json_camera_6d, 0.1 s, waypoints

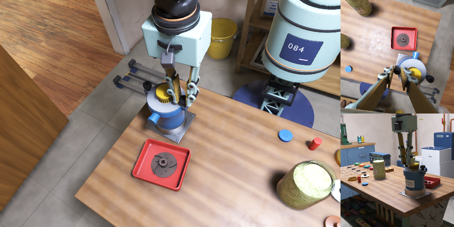R 37 -49 628, 10 55 83, -91 -29 30, 26. Camera 1481, -11 -55 -83
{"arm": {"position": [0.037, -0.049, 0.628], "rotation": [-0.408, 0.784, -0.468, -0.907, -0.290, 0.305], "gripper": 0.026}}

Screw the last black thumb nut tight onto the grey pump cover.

{"arm": {"position": [0.037, -0.049, 0.627], "rotation": [-0.623, 0.686, -0.375, -0.775, -0.478, 0.413], "gripper": 0.031}}
